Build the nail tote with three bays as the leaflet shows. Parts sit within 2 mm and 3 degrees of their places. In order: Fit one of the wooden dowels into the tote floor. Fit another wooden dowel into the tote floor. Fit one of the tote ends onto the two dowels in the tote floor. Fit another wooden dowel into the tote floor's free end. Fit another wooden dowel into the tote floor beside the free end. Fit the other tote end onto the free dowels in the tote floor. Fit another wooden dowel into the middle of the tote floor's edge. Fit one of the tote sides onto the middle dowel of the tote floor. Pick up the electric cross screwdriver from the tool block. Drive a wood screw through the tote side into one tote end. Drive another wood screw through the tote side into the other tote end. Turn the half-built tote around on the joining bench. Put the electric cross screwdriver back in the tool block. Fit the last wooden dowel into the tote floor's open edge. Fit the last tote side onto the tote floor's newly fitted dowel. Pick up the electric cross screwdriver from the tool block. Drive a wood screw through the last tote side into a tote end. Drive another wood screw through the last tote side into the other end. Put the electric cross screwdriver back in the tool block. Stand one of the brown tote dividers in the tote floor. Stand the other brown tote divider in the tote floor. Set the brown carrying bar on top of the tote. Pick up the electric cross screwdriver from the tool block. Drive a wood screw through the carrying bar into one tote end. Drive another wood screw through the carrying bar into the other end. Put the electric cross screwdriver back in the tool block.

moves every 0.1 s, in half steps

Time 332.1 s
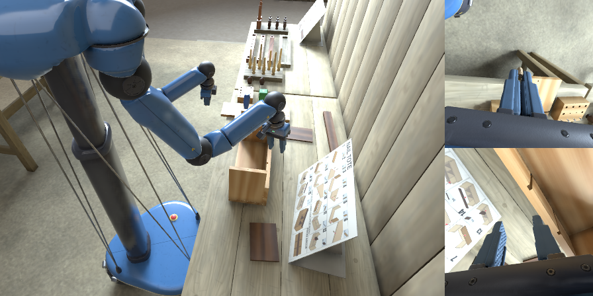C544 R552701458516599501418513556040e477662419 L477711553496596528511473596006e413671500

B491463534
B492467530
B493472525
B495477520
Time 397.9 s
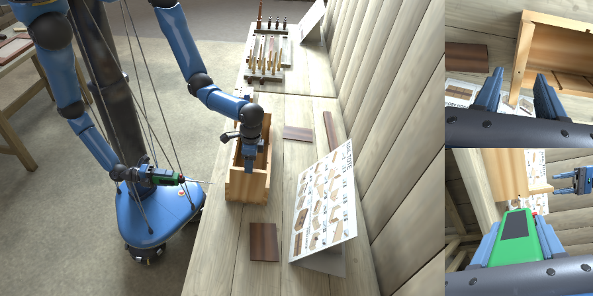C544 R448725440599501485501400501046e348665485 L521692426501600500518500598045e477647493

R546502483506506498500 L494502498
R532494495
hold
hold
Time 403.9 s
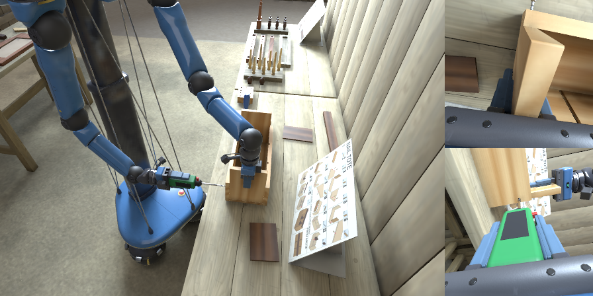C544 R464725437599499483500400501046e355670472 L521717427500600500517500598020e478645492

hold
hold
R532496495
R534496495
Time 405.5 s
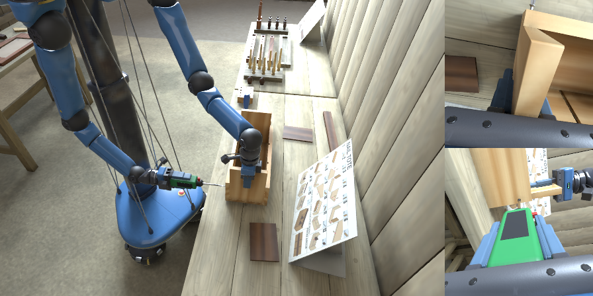C544 R466725437599500483500400501046e356670471 L521717427500600500517500598020e478645492

R534496493
hold
R534496493
hold
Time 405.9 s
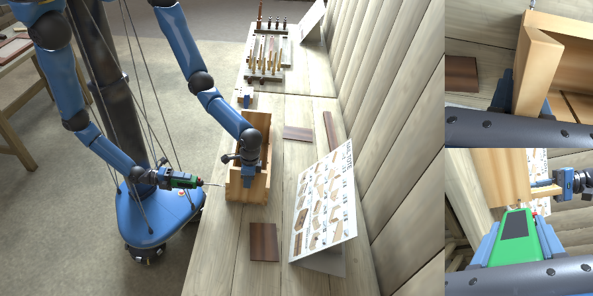C544 R466725437599499483500400501046e356670471 L521717427500600500517500598020e478645492

R534496495
R536496495
hold
R534496493
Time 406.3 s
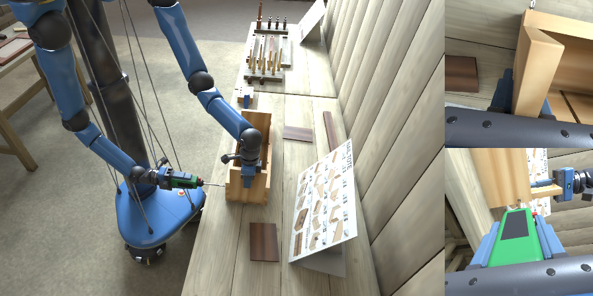C544 R466725437598499483500400501046e356670471 L521717427500600500517500599020e478645492

R534496493
hold
R534496493
R536496493
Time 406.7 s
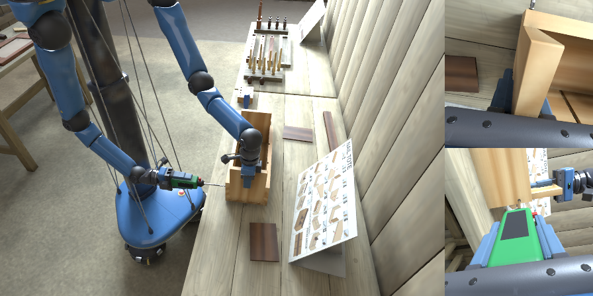C544 R467725437599499483500400501046e357670471 L521717427500600500517500599020e478645492

hold
hold
hold
hold
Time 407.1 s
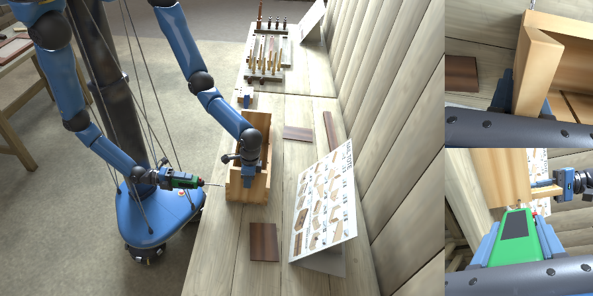C544 R467725437599499483500400502046e357670471 L521717427500600500517500599020e478645492

hold
hold
R534496495
hold
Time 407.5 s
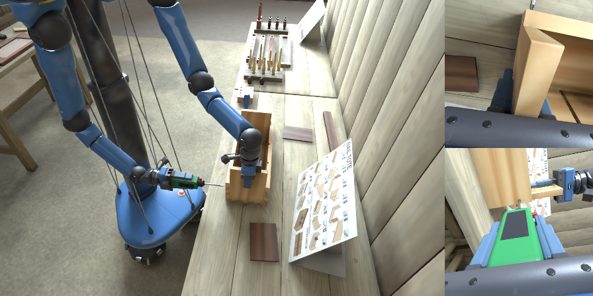C544 R467725437599499483500400502046e357670471 L521717427500600500517500599020e478645492

R534496495
R534496493
hold
hold
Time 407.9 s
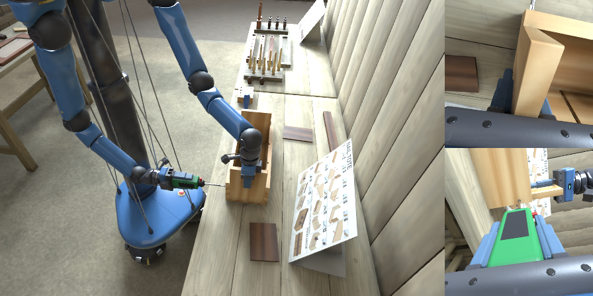C544 R468725437599499483500400502046e357670471 L521717427500600500517500599020e478645492

R534496495
R534496495
hold
R534496493
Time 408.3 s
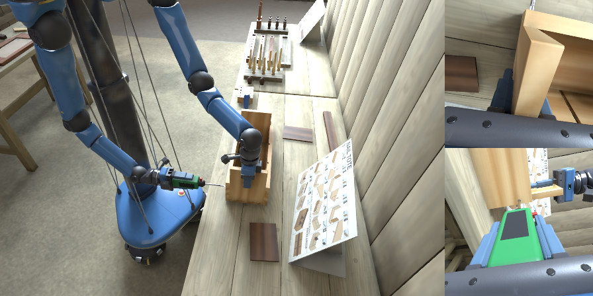C544 R468725437599500483500400502046e357670470 L521717427500600500517500599020e478645492

hold
hold
R512496498 L488516502
R490496502 L492512502
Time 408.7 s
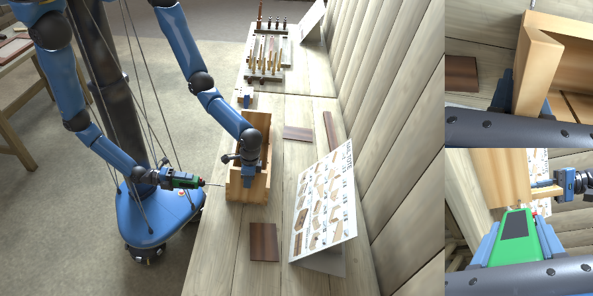C544 R467724437599500483500400501046e357670471 L521717427500600500517500599020e478646492

R468498507 L494506502
R456498509 L498502502
R468498507
hold
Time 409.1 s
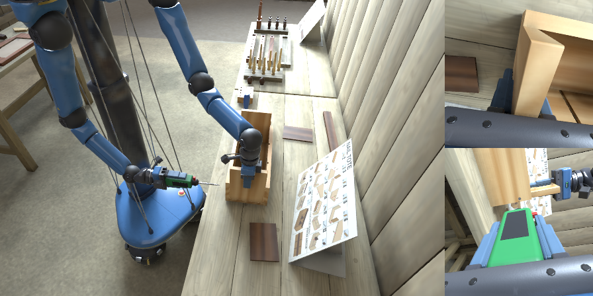C544 R461724438599501484501400500046e352669475 L521717427500600500517500598020e478646493

hold
R502498500
L498502500500500500520
hold
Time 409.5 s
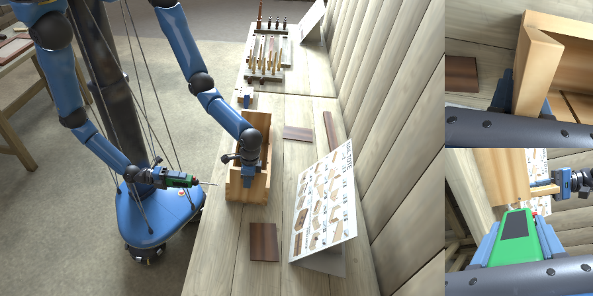C544 R461724438599501484501400500046e352669475 L521717427500600500517500598020e478646493

hold
hold
hold
hold
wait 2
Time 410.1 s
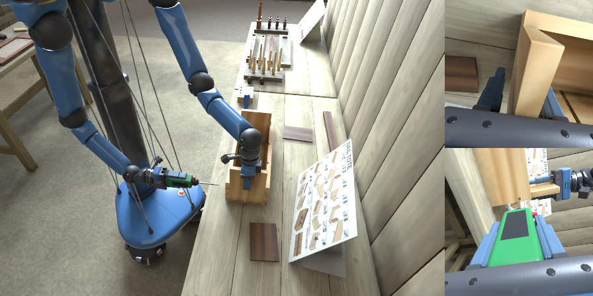C544 R461724438599501484501400500046e352669475 L521717427500600500517500598040e478646493

R496498500 L498466500
R490498500 L498430500
R488498502 L500404500
R486498504 L500398502
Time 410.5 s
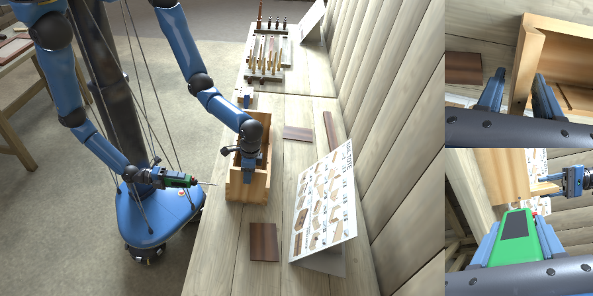C544 R460724438599501484501400500046e351668476 L521704427500600500517500598040e477647494

R486498510502496498500 L502416502498502498500
R488494524508490498500 L502442504494506494500
R491482554518478500500 L508460514488516484500
R491466586526462500500 L515464530482522472500
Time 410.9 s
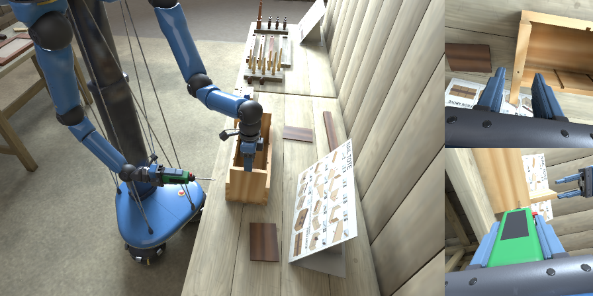C544 R457723444600501493500400493046e348667478 L522690428506600494524504597040e475650496

R504446604526448500500 L523466558477522466500
R518428606520440504500 L529470584479520466500
R534422593508440508500 L534484603485516468500
R541424577496442512500 L532498615494512472500
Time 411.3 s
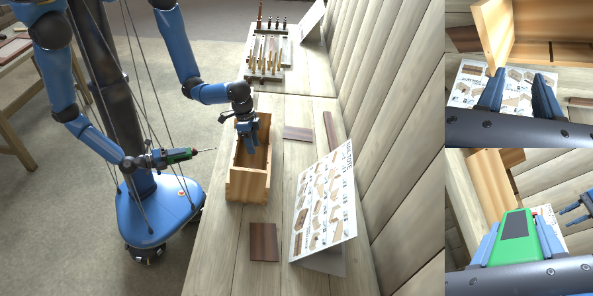C544 R460709466594503534510402480046e345666479 L527684445528593477540510591040e467663515

R545430557486446516500 L522514620500508480500
R543438541478454520500 L508524618504508488500
R540446525474464522500 L492534616508508494500
R536452513472472524500 L476542612512506498500
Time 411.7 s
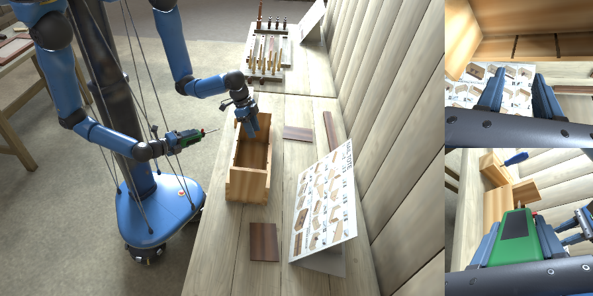C544 R470696476575523562529404501046e354669472 L530689471536591477547504588040e456670533

R534458503472482526500 L458548607514508504500
R532460495472490528500 L442550599514510508500
R526464492474498528500 L428550591514512514500
R522468488476504528500 L417548583516512518500
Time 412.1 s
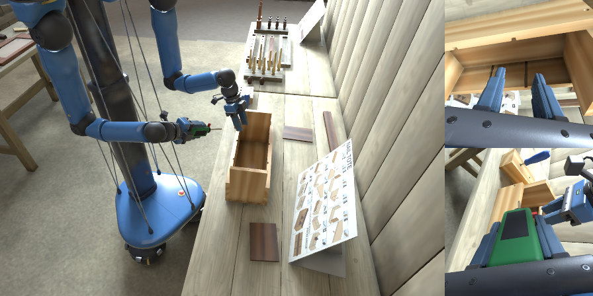C544 R476687475561551560547415524046e366671466 L517699493529594483553499585040e440672547

R516472488480508528500 L409544578516514520500
R512476488484512526500 L405536570514516520500
R508480490488512522500 L417526555512514518500
R504484494492510516500 L437518539508510516500
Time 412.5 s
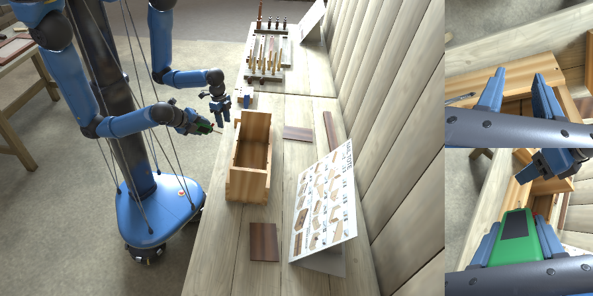C544 R479682473553570548565430529046e376672463 L498707508514599491563498578040e426669557

R502492496496506508500 L464510521504506510500
R500496498498502502500
hold
R500498500500500500500
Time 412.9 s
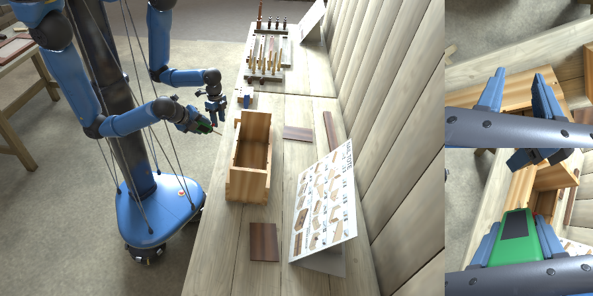C544 R480681472552573545569433529046e378672462 L494709510510599493565499576040e424669559

hold
hold
B500502502
B498506506
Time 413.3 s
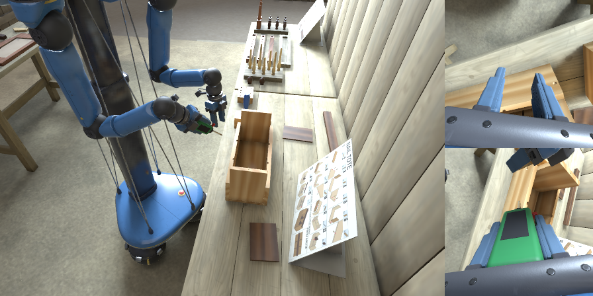C544 R480681473552573545569433529046e379672462 L494709511510599493564499576040e424669559

B496513513
R500498504 B495520520
B493526527
B491532533
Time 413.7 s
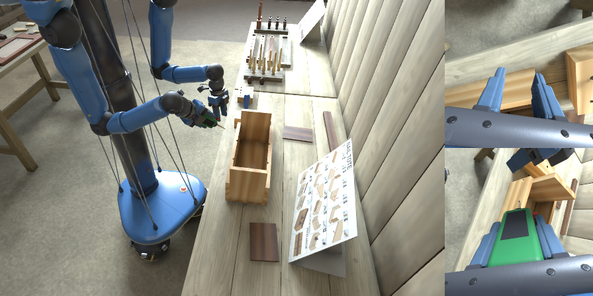C544 R485682485549573548567433533046e385672469 L497709523510599494560499580040e425669568

B489537538
L498500504500500500500 B488540541
L498498502 B487543544
B486546547
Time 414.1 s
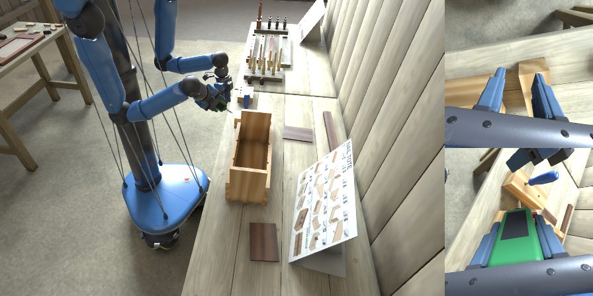C544 R496682514543573554562433541046e398672485 L503709554511599495549499587040e425669588

B486547549
R500498502 B486547550
B486547549
B486546548
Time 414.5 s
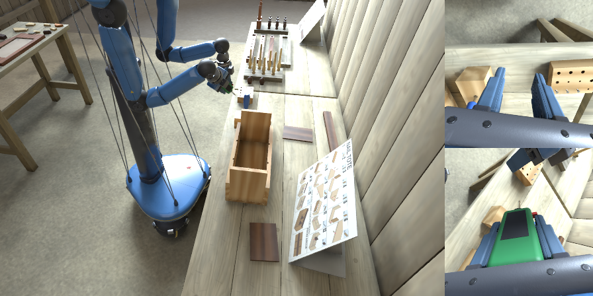C544 R504682550534573559556434550046e411672507 L505709590511599497536499593040e423669613

B487543545
B488539541
R497498497 B489535537
B491530532
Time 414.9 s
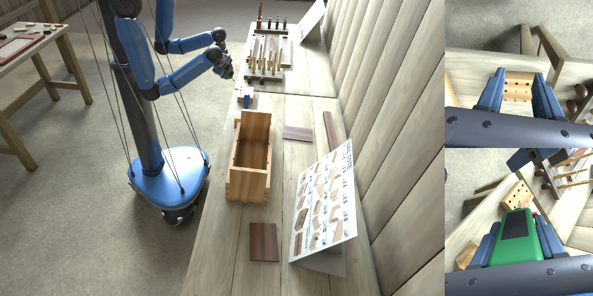C544 R506682581526573563549434557046e419672527 L501709622512599498524499597040e417669633

B493525526
B496519519
B497512512
B499505506
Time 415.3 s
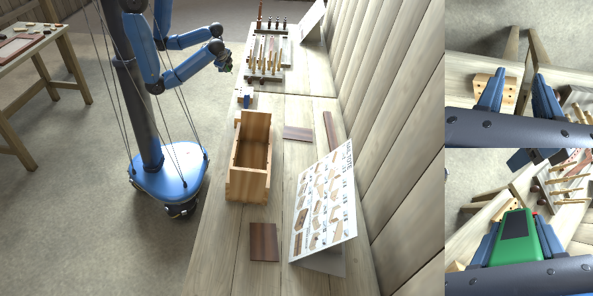C544 R505682597522573565545434560046e422672536 L498709637512599499517499598040e414669643

hold
hold
hold
hold
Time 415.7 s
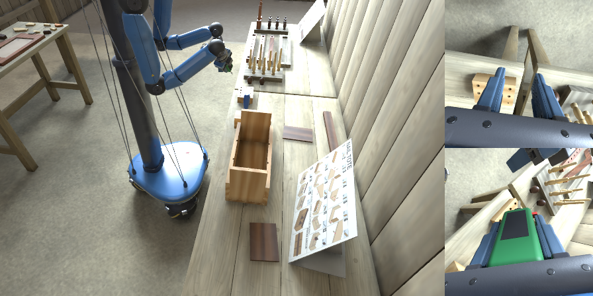C544 R505682596522573565545433559046e423672536 L498708636512599499517499599040e413669643

hold
hold
hold
hold
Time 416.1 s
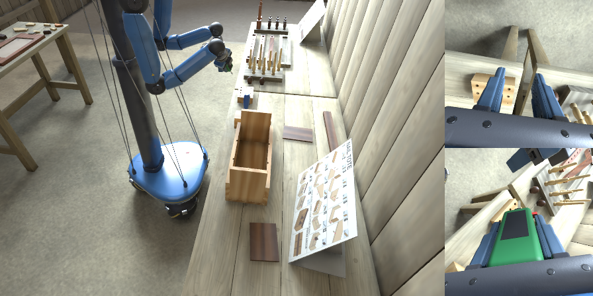C544 R505682597522573565545433560046e423672537 L498709637512599499517499599040e413669643

hold
R524508511486496504500
R551520527471490507500
R577522539461484508500
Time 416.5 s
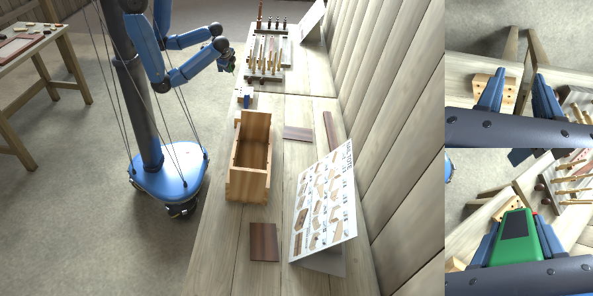C544 R510684599518580558544441568046e432670540 L498708636512599499517499599040e413669643

R590522544457480508500
R592520549458478506500
R585516553459476507500
R570506551460478505500
